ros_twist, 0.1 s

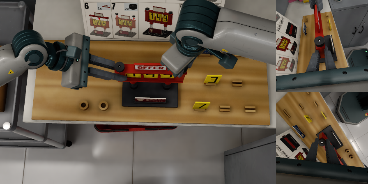R 586 -101 209, 0 0 -100, -72 69 0, 24. L 587 59 145, 0 -74 -67, -100 0 0, 15. Base. Camera 314 -18 1040, 24 3 -97, 3 -100 -3

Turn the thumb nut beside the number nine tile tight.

right_twist: {linear: {x: 0.002, y: -0.002, z: -0.009}, angular: {x: 0.01, y: 0.03, z: -0.34}}
right_gripper: {position: 0.000}
left_twist: {linear: {x: 0.000, y: 0.000, z: 0.000}, angular: {x: 0.00, y: 0.00, z: 0.00}}
left_gripper: {position: 0.000}
cmd_vel: {linear: {x: 0.000, y: 0.000}, angular: {z: 0.00}}
